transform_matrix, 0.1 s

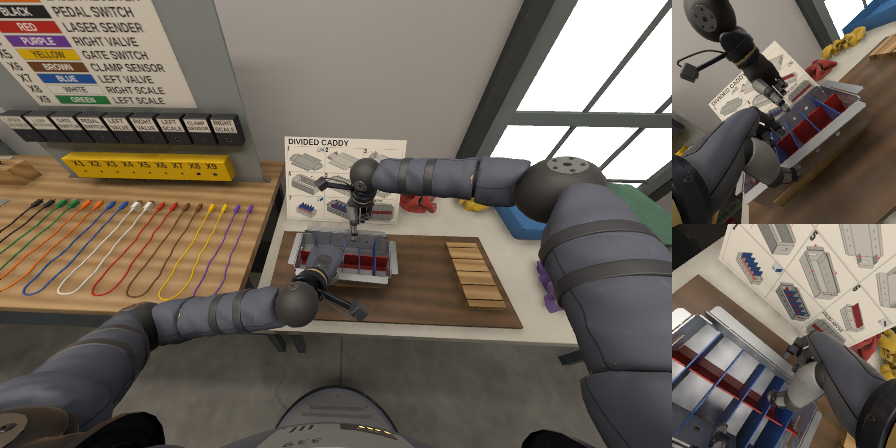R 572 -34 880, -37 -1 -93, 93 2 -37, 37, tips 15 11 124, 15 83 125, 6 44 74, -10 40 66, -22 39 60. L 442 12 881, 36 -10 -93, -89 26 -37, 37, tips 15 -11 124, 15 -83 125, 7 -44 75, -10 -40 66, -22 -39 60. Base. Camera 129 3 1393, 68 2 -74, 3 -100 0
right matrix: -0.021 0.927 -0.374 0.572 1.000 0.019 -0.008 -0.034 -0.001 -0.374 -0.928 0.880; gripper: 0.037; thumb: 0.015 0.011 0.124; index: 0.015 0.083 0.125; middle: 0.006 0.044 0.074; ring: -0.010 0.040 0.066; little: -0.022 0.039 0.060
left matrix: -0.275 -0.893 0.356 0.442 -0.961 0.256 -0.101 0.012 -0.001 -0.370 -0.929 0.881; gripper: 0.037; thumb: 0.015 -0.011 0.124; index: 0.015 -0.083 0.125; middle: 0.007 -0.044 0.075; ring: -0.010 -0.040 0.066; little: -0.022 -0.039 0.060
base: 0.000 0.000 0.000

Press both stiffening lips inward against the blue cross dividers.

right matrix: -0.020 0.927 -0.375 0.568 1.000 0.018 -0.008 -0.035 -0.001 -0.375 -0.927 0.880; gripper: 0.038; ring: -0.011 0.040 0.066; little: -0.021 0.039 0.059
left matrix: -0.276 -0.892 0.357 0.446 -0.961 0.257 -0.103 0.011 0.000 -0.371 -0.929 0.881; index: 0.015 -0.083 0.126; middle: 0.006 -0.044 0.075; little: -0.021 -0.039 0.059
